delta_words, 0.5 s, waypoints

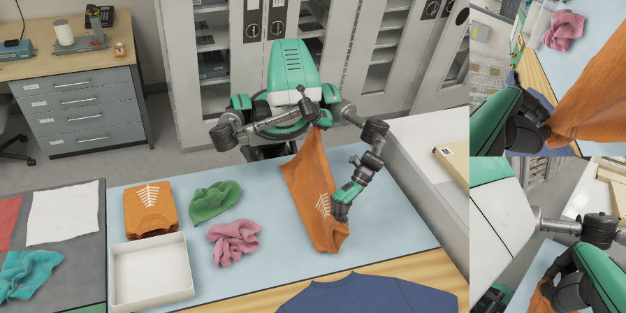R 329 1042 1210, -11 92 37, 96 0 28, 0, tips 14 44 121, 17 53 123, 6 45 63, -10 43 56, -22 42 51. L 371 1114 798, 10 90 -43, 97 1 24, 0, tips 10 -49 120, 18 -58 125, 2 -58 126, -12 -51 121, -28 -53 109. Base. Camera 2077, 0 71 70, 100 1 0

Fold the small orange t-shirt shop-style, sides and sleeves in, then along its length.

R right 36 down 27 away 9 tipnear 3 tipright 1t506529483i506471482r500500500l500500500 L right 21 down 12 away 5 tipaway 1t510474485i502520491m502512494r500499500l500500500
